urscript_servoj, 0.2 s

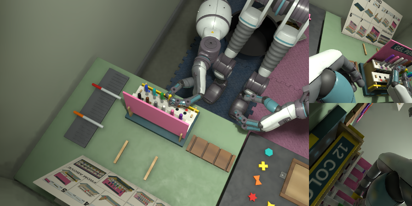R joints -6 13 -19 122 -86 -15 -5, 552 -145 151, 87 -49 12, 49 87 3, 6, tips 22 45 153, 30 70 155, 6 71 154. L joints 0 21 0 133 57 -70 49, 442 86 163, -12 -88 -47, -95 -3 31, 40, tips 21 -28 153, 30 -88 155, 6 -88 154. Torso joints 526. Camera 927 46 1147, -30 -22 -93, -57 82 -1
servoj([-0.1070, 0.2214, -0.3273, 2.1236, -1.4972, -0.2554, -0.0806]) # right
rq_move(242) # right
set_thumb([0.022, 0.045, 0.153]) # right
set_index([0.030, 0.070, 0.155]) # right
set_middle([0.006, 0.071, 0.154]) # right
servoj([-0.0036, 0.3611, 0.0077, 2.3171, 0.9920, -1.2144, 0.8490]) # left
rq_move(169) # left
set_thumb([0.021, -0.028, 0.153]) # left
set_index([0.030, -0.088, 0.155]) # left
set_middle([0.006, -0.088, 0.154]) # left
set_torso([0.526])

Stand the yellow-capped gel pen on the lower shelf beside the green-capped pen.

servoj([-0.1059, 0.2257, -0.3319, 2.0960, -1.6010, -0.2605, 0.0284]) # right
rq_move(255) # right
set_thumb([0.026, 0.069, 0.144]) # right
set_index([0.029, 0.052, 0.148]) # right
set_middle([0.007, 0.064, 0.150]) # right
servoj([-0.0029, 0.3609, 0.0074, 2.3177, 0.9912, -1.2148, 0.8497]) # left
set_thumb([0.021, -0.027, 0.153]) # left
